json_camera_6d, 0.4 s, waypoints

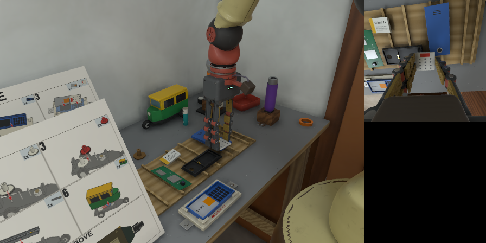R 103 44 776, 2 90 44, 74 -30 60, 45. Camera 492, -3 -87 -49
{"arm": {"position": [0.103, 0.044, 0.776], "rotation": [-0.669, -0.315, 0.673, 0.743, -0.303, 0.596], "gripper": 0.045}}

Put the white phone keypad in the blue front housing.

{"arm": {"position": [0.095, 0.077, 0.719], "rotation": [-0.989, -0.050, 0.141, 0.149, -0.395, 0.906], "gripper": 0.041}}
